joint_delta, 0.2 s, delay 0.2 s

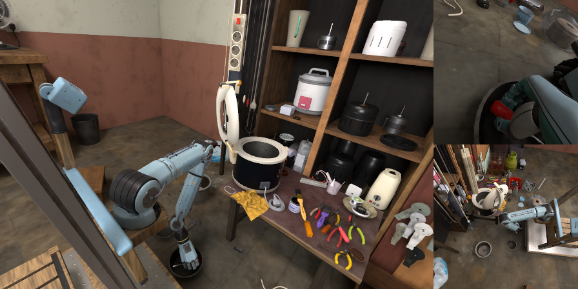R joints -17 91 2 125 63 -41 79, 546 -94 27, 20 -3 -98, -34 -94 -5, 18, tips 15 30 124, 20 64 125, 5 61 125, -13 58 121, -27 60 109. Torso joints 150. Camera 84 -601 1078, 66 59 -46, 69 -72 7

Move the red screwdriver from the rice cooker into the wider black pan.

R500504500496500500500485t500513497i500492498m500498500r501499500l500500500
